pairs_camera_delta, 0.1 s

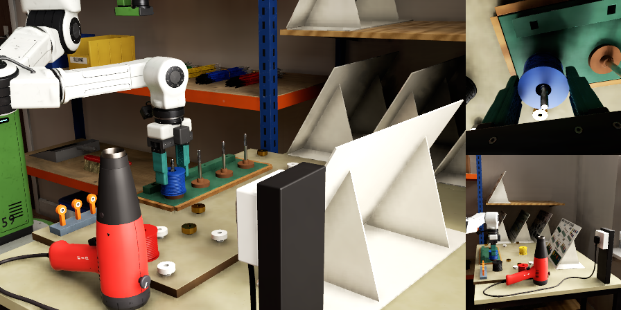R -135 44 1313, 3 96 28, 61 -24 75, 58. Base. Camera 484, -3 -96 -28

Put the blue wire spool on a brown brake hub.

position x=+0 y=+1 z=+1 grip=-10 | base forward=+0 left=+0 turn_left=+0.0
